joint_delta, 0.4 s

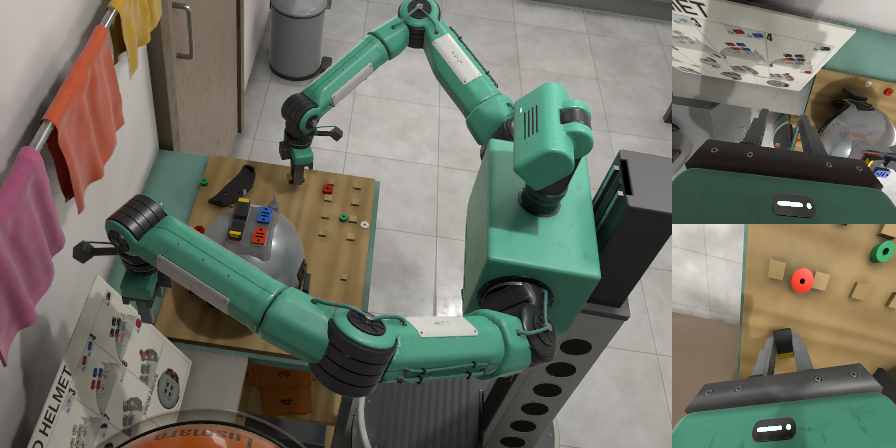R joints 111 52 -123 108 -83 71 26, 555 -293 56, 0 0 -100, -43 91 0, 25. L joints 126 33 -124 65 -58 92 26, 705 316 312, 0 0 -100, 4 -100 0, 45. Torso joints 504. Base. Camera 388 966 1350, 3 -66 -75, -98 -15 10

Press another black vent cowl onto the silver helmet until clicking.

R555441548507571556436490 L499500500501500499500500 T501 B500500500
